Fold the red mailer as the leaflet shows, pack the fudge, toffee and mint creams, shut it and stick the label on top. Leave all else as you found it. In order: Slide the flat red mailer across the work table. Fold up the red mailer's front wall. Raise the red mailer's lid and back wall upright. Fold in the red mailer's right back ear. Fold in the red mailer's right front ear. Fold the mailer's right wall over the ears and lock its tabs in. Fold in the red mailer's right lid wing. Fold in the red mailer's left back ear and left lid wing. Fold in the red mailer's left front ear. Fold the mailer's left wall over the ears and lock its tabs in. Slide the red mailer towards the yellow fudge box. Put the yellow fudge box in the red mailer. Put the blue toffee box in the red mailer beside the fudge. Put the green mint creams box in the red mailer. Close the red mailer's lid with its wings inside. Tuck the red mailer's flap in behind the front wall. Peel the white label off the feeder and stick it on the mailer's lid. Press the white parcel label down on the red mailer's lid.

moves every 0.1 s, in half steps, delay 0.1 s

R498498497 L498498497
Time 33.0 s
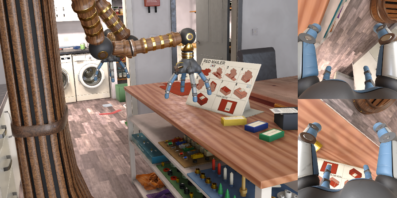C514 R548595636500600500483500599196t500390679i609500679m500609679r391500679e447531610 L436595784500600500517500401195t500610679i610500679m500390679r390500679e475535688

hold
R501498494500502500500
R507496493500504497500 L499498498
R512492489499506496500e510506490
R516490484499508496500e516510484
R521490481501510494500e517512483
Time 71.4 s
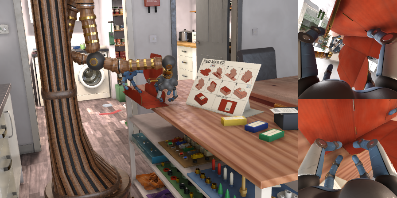C514 R522620732493582557563460566054t500463679i537500679m500537679r464500679e425557702 L481608796554540426504587550168t500591680i598500679m500403679r402500679e350550814

R444500490499500498500 Lt500545483
R436498496496502498500
R435498512489500495500 Li496499501
R441496527483496493500m501499499 Lt500542485
R456496541479492488500m501498499 Lt500541485
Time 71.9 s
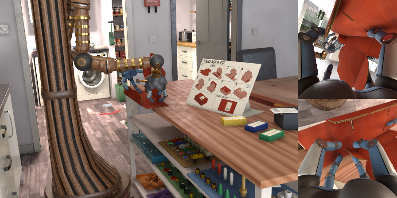C514 R507620732496586552562462569055t500463679i537500679m499538679r464500679e408556699 L481608796554540426504586550169t500592679i597500679m500403679r403499679e350550814

R471498557476490487500
R486498564479490488500m502499500 Lt500540486r502499500
R498498567482490488500 Lt500539487
R506500557486492490500
R507500534491494494500 Lt500540486r502500500
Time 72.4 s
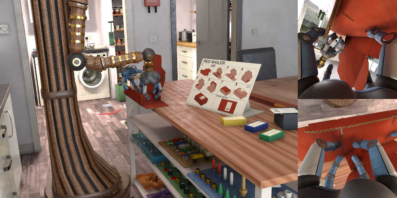C514 R501619747503594534552470580052t500463679i537500679m500535678r464500679e399555697 L481608796554540426505586550168t500591679i597499679m500403679r403499679e350550814

R510500503496494498500m501502501 Li496501500
R512500472501494502500
R516500440503494505500t500495500i505500500m499508500r494500500 Lr502501501
R519498416505494507500t500489500i510500500m499514500r489500500 Lt500541486i497501501
R520500403505492507500m498515500
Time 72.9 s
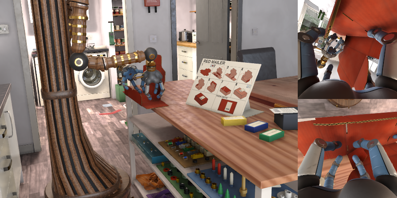C514 R504619740501594533547471583060t500460679i540500679m501540679r461500679e402556698 L481608796554540426505586550168t500591679i597500678m500403679r402499679e350550814

R516502398503492508500t500495500m499507500
R509504405501492509500m499500500 Lt500539487
R497504423500492510500
R481504442499494508500m500498500 Lt500538488i498500501
R464504459497496507500 Lr502501501
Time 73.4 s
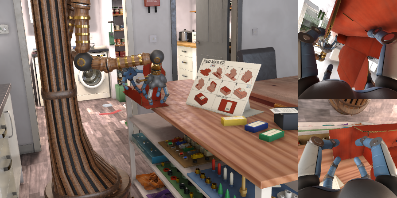C514 R506620715491593536543471586076t500453679i547500679m500548679r453500679e408556698 L481608796554540426504586550169t500591678i597500679m500403679r403500679e350550814

R456502472497498507500 Lt500539487
R455502481
R463500492500498503500
R474500508 Lt500540487
R481500525
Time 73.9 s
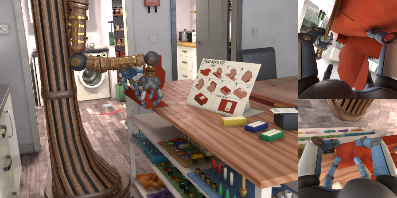C514 R495620710487593535542473587075t500453679i547500679m500548679r453500679e401556697 L481608796553540426505586550169t500591678i597500679m500403679r403501679e350550814

R483502539 Li498501500
R490500541 Lt500540486r502499500
R501500533 Lt500541486
R518498526500502500500 Lr502499500
R536496523500502497500
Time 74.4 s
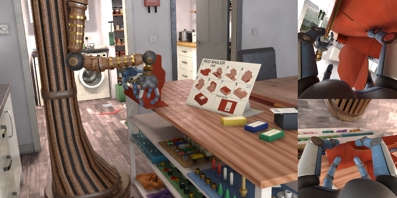C514 R492620718487593535542474587075t500453679i547500679m500548679r453500679e398555696 L481608796553540426505586550169t500592678i597500679m500403679r403501679e350550814

R545496529
R545496537499500496500
R535494549499502496500 Lr502498500
R515494560499504496500i498503499
R498496570499502496500i498505499
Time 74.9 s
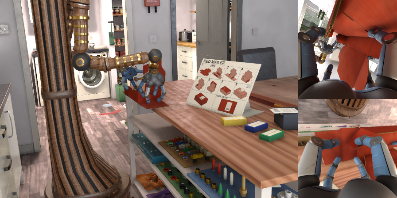C514 R502619728490593535543473586075t500453679i548496679m500548679r453500679e406556698 L481608796554540426504586550169t500592679i597501679m500403679r403501679e350550814

R483500570i499506500 Li498500501
R476504566500502497500i502507501 Lr501498501
R477508551i503507501 Li497500501
R486508525
R499504498i503502501 Li497500501
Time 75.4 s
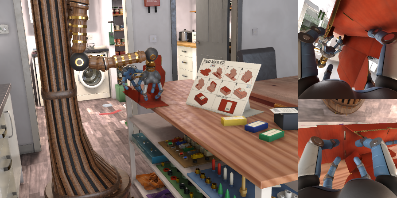C514 R498619743492594534542472586075t500453679i545502678m500547679r453500679e403556698 L481608796553540426504586550169t500592679i598500679m500403679r403500679e350550814

R513498469
R526496443500502497500i502498500
R527498424500502493500t500495500i508498500m500506500r495500500
R522500416498504490500t500492500i511497500m500508500r493500500 Li496500500
R514502419496506483500i507497500
